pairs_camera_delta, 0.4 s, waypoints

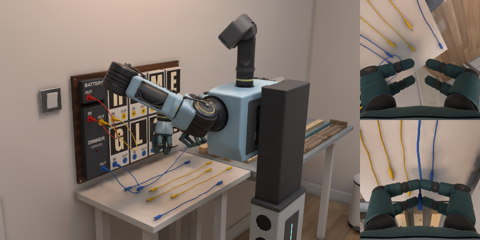R 57 132 1956, -2 96 27, -78 -18 60, 0, tips 19 -4 107, 19 6 107, -19 10 106, -19 -10 106. L -73 136 1594, -11 99 4, 24 6 -97, 17, tips 18 17 109, 19 -17 109, -19 -17 109, -19 17 109. Base. Camera 741, 1 -96 -27

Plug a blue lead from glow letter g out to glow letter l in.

R: position x=+55 y=-29 z=+61 rotation rx=+0.1 ry=+0.1 rz=-0.4 thumb thumb_x=+0 thumb_y=+14 thumb_z=-12 index index_x=+0 index_y=-20 index_z=-20 middle middle_x=+0 middle_y=-19 middle_z=-18 ring ring_x=+0 ring_y=+19 ring_z=-18 | L: position x=+51 y=+46 z=+91 rotation rx=+6.7 ry=-14.9 rz=-4.7 grip=-1 thumb thumb_x=+0 thumb_y=+0 thumb_z=+0 index index_x=+0 index_y=+0 index_z=+0 middle middle_x=+0 middle_y=+0 middle_z=+0 ring ring_x=+0 ring_y=+0 ring_z=+0 | base forward=+0 left=+0 turn_left=+0.0
